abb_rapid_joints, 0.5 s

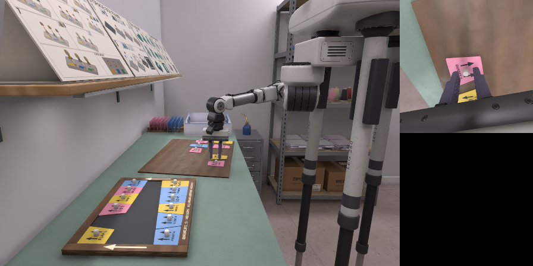R joints 103 89 -100 134 82 -84 -52, 516 -199 49, 0 0 -100, 100 -10 0, 26. Torso joints 648. Base. Camera 554 872 410, 3 -97 -23, -100 -3 -1
MoveAbsJ [102.8,88.8,-99.8,134.4,81.9,-83.8,-52.4], vmax, fine, tool0;
g_MoveTo 25.7;
Set_torso [648.3];
Set_base [0.0,0.0,0.0];

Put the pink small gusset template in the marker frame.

MoveAbsJ [103.8,88.8,-100.0,134.1,81.9,-83.8,-53.7], vmax, fine, tool0;
